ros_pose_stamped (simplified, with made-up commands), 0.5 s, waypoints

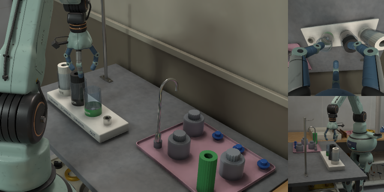R 499 198 1026, -1 -2 -100, 86 51 -2, 68, tips 0 -42 146, 36 21 146, -36 21 147. Base. Camera -549 -625 1647, 77 41 -49, 48 -88 0
pose: {position: {x: 0.4990, y: 0.1981, z: 1.0257}, orientation: {x: 0.495, y: 0.869, z: -0.009, w: 0.001}}
gripper: {position: 0.0679}
thumb: {thumb_x: 0.0000, thumb_y: -0.0420, thumb_z: 0.1465}
index: {index_x: 0.0363, index_y: 0.0211, index_z: 0.1462}
middle: {middle_x: -0.0365, middle_y: 0.0208, middle_z: 0.1467}
base: {forward: 0.0000, left: 0.0000, turn_left: 0.000}

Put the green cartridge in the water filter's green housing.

pose: {position: {x: 0.4053, y: 0.0313, z: 1.0278}, orientation: {x: 0.495, y: 0.869, z: -0.012, w: 0.000}}
gripper: {position: 0.0681}
thumb: {thumb_x: 0.0000, thumb_y: -0.0421, thumb_z: 0.1465}
index: {index_x: 0.0370, index_y: 0.0208, index_z: 0.1469}
middle: {middle_x: -0.0366, middle_y: 0.0207, middle_z: 0.1468}
base: {forward: 0.0001, left: 0.0000, turn_left: 0.000}
